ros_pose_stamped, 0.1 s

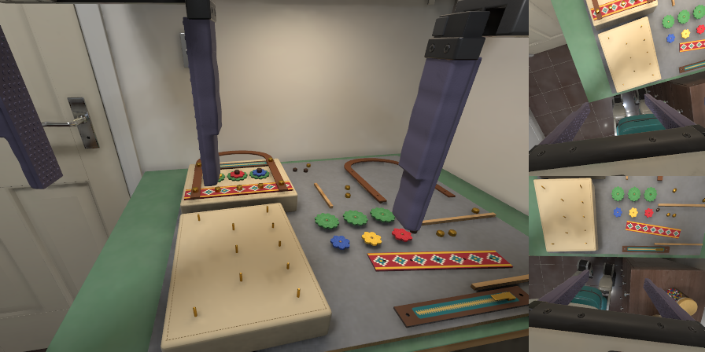R 320 -191 246, 0 0 -100, 0 -100 0, 128. L 357 105 267, 0 0 -100, 0 -100 0, 128. Base. Head -2 28. Camera 161 -3 361, 88 -3 -46, -3 -100 0
right_pose: {position: {x: 0.3197, y: -0.1910, z: 0.2464}, orientation: {x: -1.000, y: 0.000, z: 0.000, w: 0.001}}
right_gripper: {position: 0.1280}
left_pose: {position: {x: 0.3565, y: 0.1051, z: 0.2675}, orientation: {x: -1.000, y: 0.000, z: 0.000, w: 0.000}}
left_gripper: {position: 0.1280}
base: {forward: 0.0000, left: 0.0000, turn_left: 0.000}
head: {pan: -0.035, tilt: 0.484}

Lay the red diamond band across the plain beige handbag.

right_pose: {position: {x: 0.3199, y: -0.1909, z: 0.2463}, orientation: {x: -1.000, y: 0.000, z: 0.000, w: 0.000}}
left_pose: {position: {x: 0.3567, y: 0.1053, z: 0.2674}, orientation: {x: -1.000, y: 0.000, z: 0.000, w: 0.000}}
base: {forward: 0.0017, left: 0.0000, turn_left: 0.017}
